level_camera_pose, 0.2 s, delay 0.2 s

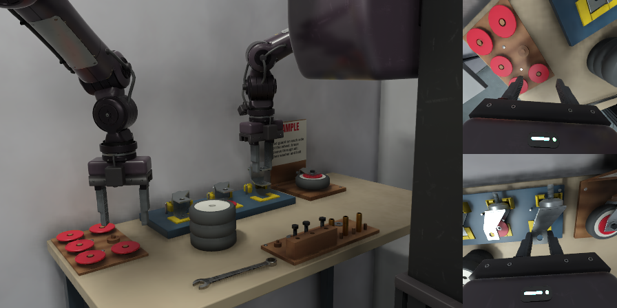R 73 260 1098, 0 100 -1, 81 0 58, 31. L -218 287 804, 0 100 0, 100 0 -4, 69. Base. Camera 1202, -1 20 98, 100 3 0
R518565525500600499581500558031 L446572451500600500600500496069 B500500500

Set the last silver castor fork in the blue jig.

R518565525500600500581500558020 L445579450500600500600500492069
